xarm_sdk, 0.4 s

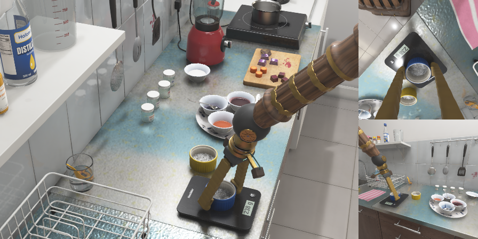R 577 341 907, 27 5 -96, -17 99 0, 94. Camera -357 951 1951, 73 -37 -58, -44 -90 2
arm.set_servo_cartesian([576.8, 340.5, 907.3, -179.9, 16.0, -170.0])
arm.set_gripper_position(570)

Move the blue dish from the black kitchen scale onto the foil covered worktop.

arm.set_servo_cartesian([576.9, 340.6, 911.5, -179.9, 16.0, -170.1])
arm.set_gripper_position(457)
